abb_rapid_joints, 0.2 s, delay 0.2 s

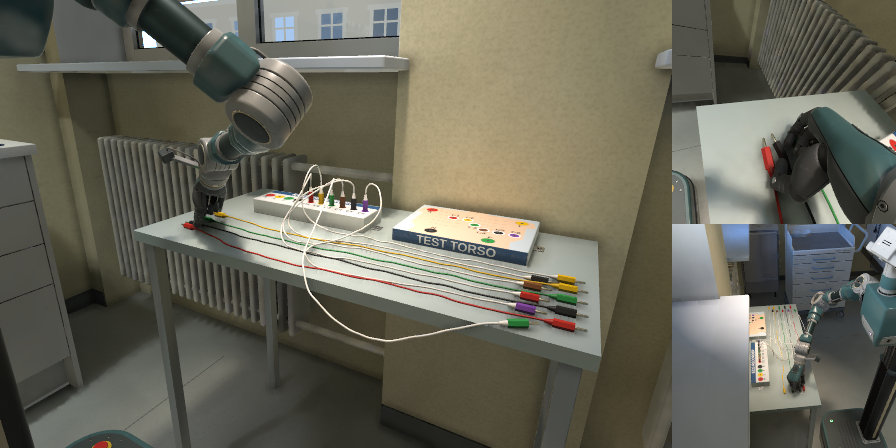R joints 34 44 -79 103 46 -32 20, 388 -11 6, -17 18 -97, 69 72 1, 10, tips 17 29 107, 18 65 108, 6 44 74, -10 40 66, -21 39 59. Torso joints 778. Base. Camera -287 -780 338, 82 47 -32, 49 -87 1
MoveAbsJ [33.6,44.0,-78.6,102.8,45.6,-32.0,19.7], vmax, fine, tool0;
g_MoveTo 9.8;
Set_thumb [17.4,29.4,106.7];
Set_index [17.6,64.9,107.9];
Set_middle [6.4,43.6,73.9];
Set_ring [-9.8,40.0,65.8];
Set_little [-21.5,38.7,59.4];
Set_torso [777.9];
Set_base [0.0,0.0,0.0];

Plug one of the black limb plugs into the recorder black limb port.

MoveAbsJ [33.0,43.2,-78.9,100.7,45.4,-30.6,18.9], vmax, fine, tool0;
Set_thumb [16.9,29.1,106.7];
Set_index [17.6,65.3,107.8];
Set_middle [6.3,43.7,74.1];
Set_ring [-9.9,40.8,65.2];
Set_little [-21.2,38.6,59.4];
